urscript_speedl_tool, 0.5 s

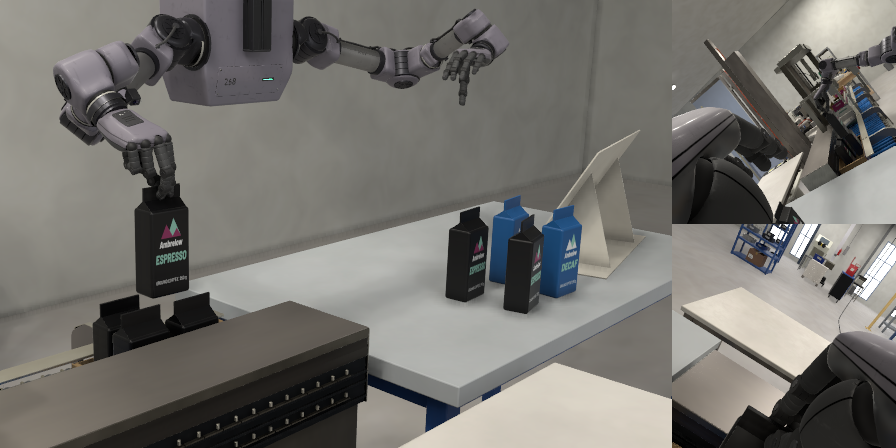R -265 297 1387, 25 97 -3, 75 -22 -63, 0, tips 15 40 124, 21 53 126, 5 52 125, -12 43 55, -28 40 51. L 295 201 2183, -26 82 -51, 39 57 72, 96, tips 15 12 123, 26 -106 124, 5 -106 125, -16 -106 122, -40 -102 103. Base. Camera 1354, 1 24 97, 100 -3 0

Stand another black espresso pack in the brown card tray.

speedl(in_tool([-0.028, -0.046, 0.212, 0.00, 0.00, -0.02]), a=5) # right
rq_move(255) # right
set_thumb([0.000, 0.000, 0.000]) # right
set_index([0.000, 0.000, 0.000]) # right
set_middle([0.000, 0.000, 0.000]) # right
set_ring([0.000, 0.000, 0.000]) # right
set_little([0.000, 0.000, 0.000]) # right
speedl(in_tool([0.000, 0.000, 0.000, 0.00, 0.00, 0.00]), a=5) # left
rq_move(0) # left
set_thumb([0.000, 0.000, 0.000]) # left
set_index([0.000, 0.000, 0.000]) # left
set_middle([0.000, 0.000, 0.000]) # left
set_ring([0.000, 0.000, 0.000]) # left
set_little([0.000, 0.000, 0.000]) # left
set_base([0.000, 0.000, 0.000])
